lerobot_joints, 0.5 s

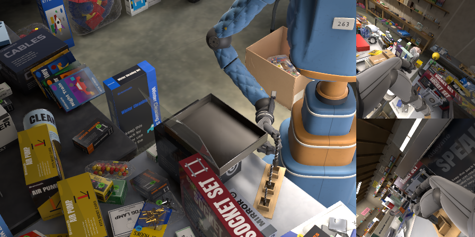R joints -4 42 -57 92 -93 -64 -139, 386 -256 135, 83 55 0, 55 -83 3, 9, tips 17 34 122, 25 60 124, 6 59 123, -14 43 56. L joints 53 13 -12 98 55 -87 62, 580 80 521, -6 -86 -50, -99 -2 16, 96, tips 17 13 122, 29 -106 124, 6 -107 125, -18 -107 121. Torso joints 466. Camera 1415 -426 1311, -70 -10 -71, -8 100 -6
{"right_j1.pos": -4.1, "right_j2.pos": 42.0, "right_j3.pos": -56.6, "right_j4.pos": 91.8, "right_j5.pos": -92.8, "right_j6.pos": -64.2, "right_j7.pos": -139.5, "right_grip.pos": 10, "right_thumb_x.pos": 17.1, "right_thumb_y.pos": 33.6, "right_thumb_z.pos": 122.2, "right_index_x.pos": 24.7, "right_index_y.pos": 60.0, "right_index_z.pos": 124.2, "right_middle_x.pos": 5.6, "right_middle_y.pos": 58.8, "right_middle_z.pos": 123.4, "right_ring_x.pos": -13.6, "right_ring_y.pos": 43.0, "right_ring_z.pos": 56.3, "left_j1.pos": 53.4, "left_j2.pos": 12.9, "left_j3.pos": -12.0, "left_j4.pos": 97.6, "left_j5.pos": 54.6, "left_j6.pos": -87.3, "left_j7.pos": 62.3, "left_grip.pos": 100, "left_thumb_x.pos": 16.8, "left_thumb_y.pos": 12.6, "left_thumb_z.pos": 122.0, "left_index_x.pos": 29.1, "left_index_y.pos": -105.9, "left_index_z.pos": 123.5, "left_middle_x.pos": 5.6, "left_middle_y.pos": -106.9, "left_middle_z.pos": 124.6, "left_ring_x.pos": -18.0, "left_ring_y.pos": -107.0, "left_ring_z.pos": 121.0, "t1.pos": 466.5}

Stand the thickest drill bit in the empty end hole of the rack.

{"right_j1.pos": -3.1, "right_j2.pos": 40.2, "right_j3.pos": -57.4, "right_j4.pos": 87.5, "right_j5.pos": -95.7, "right_j6.pos": -65.7, "right_j7.pos": -137.1, "right_grip.pos": 0, "right_thumb_x.pos": 20.7, "right_thumb_y.pos": 54.6, "right_thumb_z.pos": 114.1, "right_index_x.pos": 23.7, "right_index_y.pos": 47.0, "right_index_z.pos": 119.3, "right_middle_x.pos": 5.6, "right_middle_y.pos": 49.1, "right_middle_z.pos": 118.9, "right_ring_x.pos": -13.4, "right_ring_y.pos": 42.7, "right_ring_z.pos": 56.3, "left_j1.pos": 53.4, "left_j2.pos": 12.9, "left_j3.pos": -12.0, "left_j4.pos": 97.6, "left_j5.pos": 54.6, "left_j6.pos": -87.3, "left_j7.pos": 62.3, "left_grip.pos": 100, "left_thumb_x.pos": 16.8, "left_thumb_y.pos": 12.6, "left_thumb_z.pos": 122.0, "left_index_x.pos": 29.1, "left_index_y.pos": -105.9, "left_index_z.pos": 123.5, "left_middle_x.pos": 5.6, "left_middle_y.pos": -106.9, "left_middle_z.pos": 124.6, "left_ring_x.pos": -18.0, "left_ring_y.pos": -107.0, "left_ring_z.pos": 121.0, "t1.pos": 466.5}
